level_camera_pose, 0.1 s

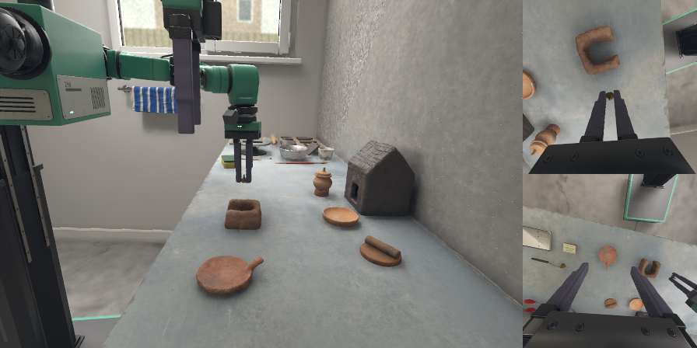R -91 37 357, 0 100 0, -13 0 99, 80. L -37 205 637, 3 100 -2, -98 3 17, 14. Camera 284, 1 29 96, 100 -3 0
R477509339500600500487500599080 L491551409503600498402503517014

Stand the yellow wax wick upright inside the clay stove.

L490552397504600497400505505012
